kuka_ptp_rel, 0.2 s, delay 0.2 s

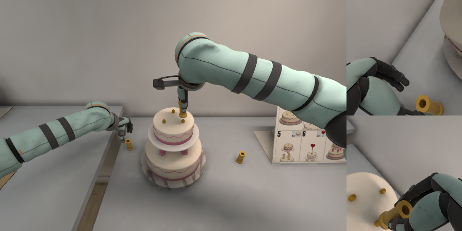R joints 103 41 -61 90 96 -108 101, 607 -28 287, 0 -1 -100, 100 4 -1, 13, tips 12 23 105, 18 50 106, 3 47 105. L joints 76 53 -63 78 76 -61 50, 680 198 83, 0 0 -100, -97 25 0, 44, tips 13 -11 105, 17 -67 106, 4 -68 105. Torso joints 162. Base. Head 0 25. Camera 212 2 566, 78 0 -63, 0 -100 0

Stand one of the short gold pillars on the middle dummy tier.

R: PTP_REL {A1 -0.47, A2 0.35, A3 0.20, A4 0.56, A5 -0.57, A6 0.57, A7 0.05}
R: GRIP(0.0)
L: PTP_REL {A1 0.02, A2 -0.02, A3 -0.01, A4 0.01, A5 -0.02, A6 -0.03, A7 0.05}
L: GRIP(44.3)
